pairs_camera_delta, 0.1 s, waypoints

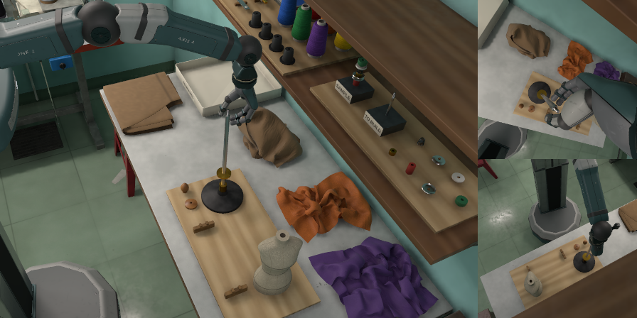R -31 -122 1391, -65 57 51, 75 38 54, 29, tips 15 25 124, 24 69 125, 7 69 125. Camera 1317, 7 -68 -73

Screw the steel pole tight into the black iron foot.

position x=-1 y=-1 z=+1 rotation rx=+2.9 ry=-29.4 rz=-31.8 grip=-1 thumb thumb_x=+0 thumb_y=+0 thumb_z=+0 index index_x=+0 index_y=+0 index_z=+0 middle middle_x=+0 middle_y=+1 middle_z=+0
